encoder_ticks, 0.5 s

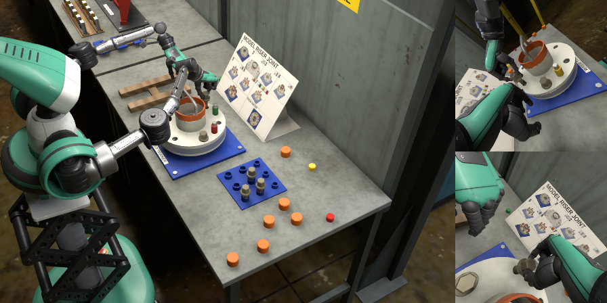R joints 99 -7 -88 45 69 -62 36, 650 131 1001, 1 -1 -100, 93 36 0, 11, tips 14 29 124, 15 64 125, 7 45 63, -11 43 56, -22 42 51. L joints 86 48 -66 62 109 -85 -65, 591 284 995, 0 1 -100, -21 98 1, 23, tips 15 -21 124, 15 -73 126, 6 -43 74, -10 -40 67, -22 -39 60. Torso joints 249. Base. Camera -23 -1310 2220, 34 63 -70, 88 -48 -1
3177,1973,1045,2565,2835,1345,2455,11,14,29,124,15,64,125,7,45,63,-11,43,56,-22,42,51,3029,2596,1294,2751,3292,1084,1305,23,15,-21,124,15,-73,126,6,-43,74,-10,-40,67,-22,-39,60,249,0,0,2048

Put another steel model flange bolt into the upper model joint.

3164,1972,1041,2564,2825,1356,2459,0,16,45,119,17,49,121,7,45,63,-11,44,55,-22,42,51,3028,2597,1294,2752,3292,1085,1306,23,15,-20,125,15,-73,126,6,-43,74,-10,-41,67,-21,-39,60,249,0,0,2048
